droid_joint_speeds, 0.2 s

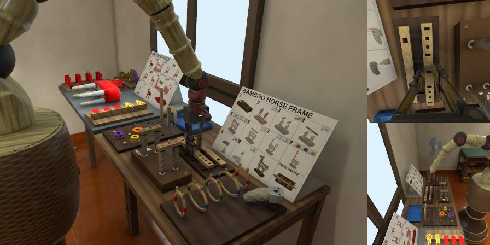R joints 4 37 36 76 0 32 -92, 642 -43 778, -1 0 -100, -100 4 1, 25. Torso joints 251. Base. Camera 109 -818 1320, 48 77 -42, 86 -52 2

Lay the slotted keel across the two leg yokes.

[0.00, -0.35, -0.03, 0.23, 0.00, 0.14, -0.02, 1.00, 0.000, 0.000, 0.000, 0.00]
